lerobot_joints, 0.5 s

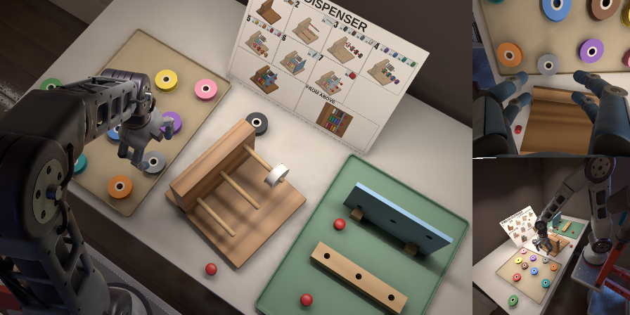R joints -25 10 132 0 36 24, 652 164 130, 3 2 -100, 100 1 3, 66, tips 19 -41 146, 18 41 147, -18 41 146, -18 -41 146. Torso joints 342. Base. Camera 414 -245 1124, 30 22 -93, 57 -82 -1
{"j1.pos": -25.2, "j2.pos": 10.0, "j3.pos": 131.9, "j4.pos": 0.3, "j5.pos": 36.3, "j6.pos": 24.1, "grip.pos": 52, "thumb_x.pos": 19.0, "thumb_y.pos": -41.3, "thumb_z.pos": 146.3, "index_x.pos": 18.4, "index_y.pos": 40.8, "index_z.pos": 146.7, "middle_x.pos": -18.4, "middle_y.pos": 40.6, "middle_z.pos": 146.4, "ring_x.pos": -18.4, "ring_y.pos": -40.9, "ring_z.pos": 146.3, "t1.pos": 341.8, "forward.pos": 0.0, "left.pos": 0.0, "turn_left.pos": 0.0}

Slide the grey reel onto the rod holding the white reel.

{"j1.pos": -32.6, "j2.pos": 19.3, "j3.pos": 130.5, "j4.pos": -14.1, "j5.pos": 35.8, "j6.pos": 43.7, "grip.pos": 53, "thumb_x.pos": 19.0, "thumb_y.pos": -41.5, "thumb_z.pos": 146.3, "index_x.pos": 18.4, "index_y.pos": 40.6, "index_z.pos": 146.7, "middle_x.pos": -18.4, "middle_y.pos": 41.5, "middle_z.pos": 146.4, "ring_x.pos": -18.4, "ring_y.pos": -41.2, "ring_z.pos": 146.4, "t1.pos": 341.8, "forward.pos": 0.0, "left.pos": 0.1, "turn_left.pos": 0.0}
